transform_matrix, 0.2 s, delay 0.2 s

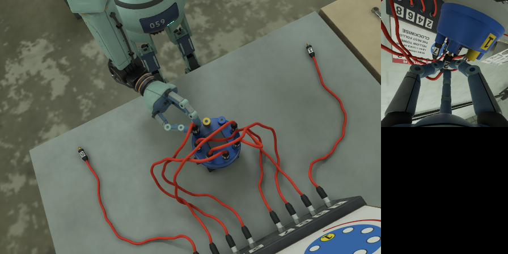R 535 -89 170, 94 34 -5, -33 94 14, 15, tips 0 -10 146, 12 12 149, -12 14 149. Base. Camera 762 -129 784, -34 5 -94, 44 89 -11
matrix: -0.094 -0.326 0.941 0.535 0.114 0.935 0.335 -0.089 -0.989 0.139 -0.051 0.170; gripper: 0.015; thumb: 0.000 -0.010 0.146; index: 0.012 0.012 0.149; middle: -0.012 0.014 0.149
base: 0.000 0.000 0.000

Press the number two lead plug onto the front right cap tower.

matrix: -0.095 -0.325 0.941 0.536 0.113 0.936 0.335 -0.089 -0.989 0.138 -0.052 0.163; gripper: 0.000; thumb: 0.000 0.014 0.131; index: 0.004 -0.008 0.141; middle: -0.003 -0.006 0.141
